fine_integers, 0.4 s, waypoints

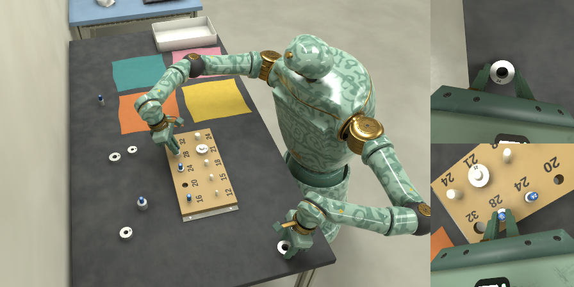R 632 -173 64, -29 24 -93, 63 77 1, 14. L 545 335 19, 21 -12 -97, -49 -87 0, 47. Base. Camera 1055 689 1078, -40 -57 -72, -82 57 0
63223,-17277,6351,-9314,-26161,-1894,1382,54502,33504,1878,29549,-7773,3669,4653,0,0,0

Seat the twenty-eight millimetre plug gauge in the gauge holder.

63227,-17261,5462,-9313,-26157,-1897,0,54510,33521,1816,29549,-7777,3672,3654,0,0,0
